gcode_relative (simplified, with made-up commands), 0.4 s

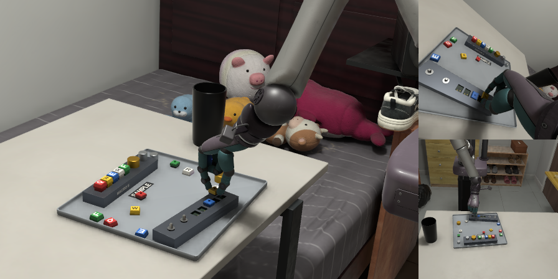R 496 88 59, 0 0 -100, 100 -9 0, 6, tips 15 32 125, 16 62 125, 7 44 71, -10 40 63, -22 39 57. Base. Camera -109 1058 675, 49 -77 -41, -83 -56 5

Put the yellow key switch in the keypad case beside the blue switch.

G91 G1 X0.0 Y0.0 Z-2.1 A0.0 B0.0 C0.0 S1.9
